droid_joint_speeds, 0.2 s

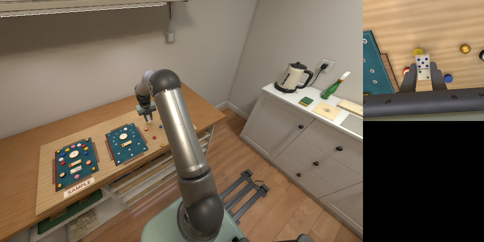R joints 12 45 9 82 -8 53 5, 643 -64 69, 1 0 -100, -9 -100 0, 23. Torso joints 487. Base. Camera -1 105 700, 58 -39 -72, -56 -83 0

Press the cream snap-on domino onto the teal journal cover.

[-0.41, -0.27, -0.29, 0.46, 0.27, -0.19, 1.31, 1.00, 0.000, 0.000, 0.000, 0.00]
